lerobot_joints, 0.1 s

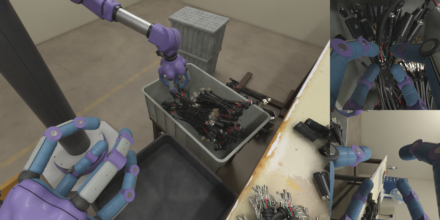R joints 26 19 55 145 -129 -10, 594 -199 902, -5 99 -12, 68 12 73, 66, tips 0 -43 179, 43 0 179, 0 43 179, -43 0 179. L joints 4 6 70 20 -79 -52, 499 357 542, 11 15 -98, -26 96 11, 33, tips 0 26 179, 27 0 179, 0 -27 179, -28 0 180. Camera 754 -312 1195, -28 58 -76, 91 42 0
{"right_j1.pos": 26.4, "right_j2.pos": 19.1, "right_j3.pos": 54.6, "right_j4.pos": 145.0, "right_j5.pos": -129.1, "right_j6.pos": -9.8, "right_grip.pos": 34, "right_thumb_x.pos": 0.0, "right_thumb_y.pos": -42.7, "right_thumb_z.pos": 178.8, "right_index_x.pos": 42.9, "right_index_y.pos": 0.0, "right_index_z.pos": 178.7, "right_middle_x.pos": -0.2, "right_middle_y.pos": 42.5, "right_middle_z.pos": 179.0, "right_ring_x.pos": -43.0, "right_ring_y.pos": 0.0, "right_ring_z.pos": 178.7, "left_j1.pos": 3.8, "left_j2.pos": 6.3, "left_j3.pos": 69.5, "left_j4.pos": 20.2, "left_j5.pos": -79.1, "left_j6.pos": -52.4, "left_grip.pos": 17, "left_thumb_x.pos": 0.0, "left_thumb_y.pos": 26.4, "left_thumb_z.pos": 179.3, "left_index_x.pos": 26.8, "left_index_y.pos": 0.2, "left_index_z.pos": 178.9, "left_middle_x.pos": 0.2, "left_middle_y.pos": -26.6, "left_middle_z.pos": 179.1, "left_ring_x.pos": -28.2, "left_ring_y.pos": -0.1, "left_ring_z.pos": 179.5}

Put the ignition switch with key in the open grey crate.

{"right_j1.pos": 26.4, "right_j2.pos": 19.1, "right_j3.pos": 54.6, "right_j4.pos": 145.0, "right_j5.pos": -129.1, "right_j6.pos": -9.8, "right_grip.pos": 34, "right_thumb_x.pos": 0.0, "right_thumb_y.pos": -43.3, "right_thumb_z.pos": 178.9, "right_index_x.pos": 43.0, "right_index_y.pos": -0.1, "right_index_z.pos": 178.7, "right_middle_x.pos": -0.4, "right_middle_y.pos": 42.6, "right_middle_z.pos": 179.0, "right_ring_x.pos": -42.7, "right_ring_y.pos": -0.7, "right_ring_z.pos": 178.6, "left_j1.pos": 1.0, "left_j2.pos": 7.5, "left_j3.pos": 79.5, "left_j4.pos": 25.4, "left_j5.pos": -88.8, "left_j6.pos": -48.5, "left_grip.pos": 17, "left_thumb_x.pos": 0.0, "left_thumb_y.pos": 26.3, "left_thumb_z.pos": 179.3, "left_index_x.pos": 27.4, "left_index_y.pos": -0.3, "left_index_z.pos": 178.2, "left_middle_x.pos": 0.1, "left_middle_y.pos": -26.5, "left_middle_z.pos": 179.1, "left_ring_x.pos": -27.8, "left_ring_y.pos": -0.2, "left_ring_z.pos": 179.4}
